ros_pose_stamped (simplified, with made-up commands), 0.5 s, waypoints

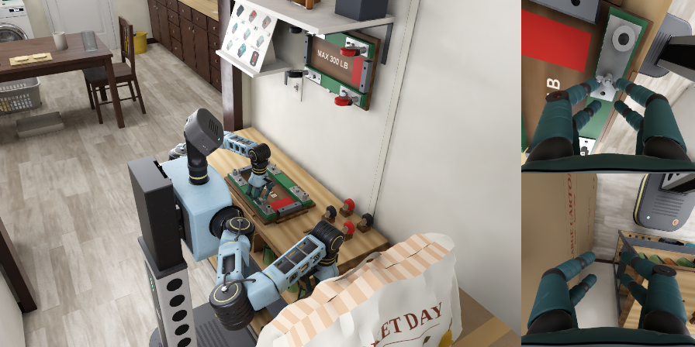R 231 -450 162, 1 0 -100, -16 99 0, 33, tips 19 -25 131, 19 25 131, -19 25 131, -19 -25 131. L 354 124 76, -1 0 -100, -96 -28 1, 20, tips 19 18 131, 19 -18 131, -19 -18 131, -19 17 131. Base. Camera -330 -1045 1129, 42 71 -57, 86 -51 1
right_pose: {position: {x: 0.2314, y: -0.4504, z: 0.1618}, orientation: {x: -0.079, y: 0.997, z: 0.000, w: 0.003}}
right_gripper: {position: 0.0335}
right_thumb: {thumb_x: 0.0189, thumb_y: -0.0247, thumb_z: 0.1310}
right_index: {index_x: 0.0186, index_y: 0.0250, index_z: 0.1312}
right_middle: {middle_x: -0.0186, middle_y: 0.0253, middle_z: 0.1311}
right_ring: {ring_x: -0.0186, ring_y: -0.0253, ring_z: 0.1307}
left_pose: {position: {x: 0.3540, y: 0.1242, z: 0.0763}, orientation: {x: 0.801, y: -0.598, z: -0.004, w: 0.001}}
left_gripper: {position: 0.0203}
left_thumb: {thumb_x: 0.0187, thumb_y: 0.0181, thumb_z: 0.1312}
left_index: {index_x: 0.0186, index_y: -0.0183, index_z: 0.1311}
left_middle: {middle_x: -0.0186, middle_y: -0.0177, middle_z: 0.1313}
left_ring: {ring_x: -0.0186, ring_y: 0.0170, ring_z: 0.1308}
base: {forward: 0.0000, left: 0.0000, turn_left: 0.000}

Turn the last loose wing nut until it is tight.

right_pose: {position: {x: 0.2318, y: -0.4505, z: 0.1616}, orientation: {x: -0.079, y: 0.997, z: 0.000, w: 0.003}}
right_thumb: {thumb_x: 0.0189, thumb_y: -0.0252, thumb_z: 0.1309}
right_index: {index_x: 0.0186, index_y: 0.0255, index_z: 0.1311}
right_middle: {middle_x: -0.0186, middle_y: 0.0254, middle_z: 0.1310}
right_ring: {ring_x: -0.0186, ring_y: -0.0254, ring_z: 0.1307}
left_pose: {position: {x: 0.3701, y: 0.1222, z: 0.0758}, orientation: {x: 0.466, y: -0.885, z: -0.002, w: 0.001}}
left_gripper: {position: 0.0179}
left_thumb: {thumb_x: 0.0187, thumb_y: 0.0172, thumb_z: 0.1313}
left_index: {index_x: 0.0186, index_y: -0.0166, index_z: 0.1313}
left_middle: {middle_x: -0.0186, middle_y: -0.0180, middle_z: 0.1314}
left_ring: {ring_x: -0.0186, ring_y: 0.0173, ring_z: 0.1309}
base: {forward: -0.0001, left: -0.0001, turn_left: 0.000}
